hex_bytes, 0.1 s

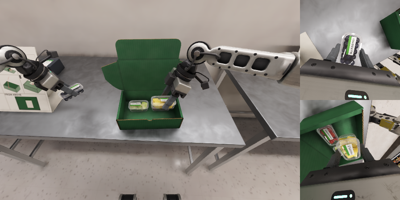R 60 351 311, -42 90 -12, 2 -12 -99, 58. L -355 360 381, 29 91 28, 76 -4 -65, 58. Base. Head 0 48. Camera 480, 0 74 67, 100 0 0

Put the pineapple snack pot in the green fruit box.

82080184D8008008008038008008008008008007F7800800800800800
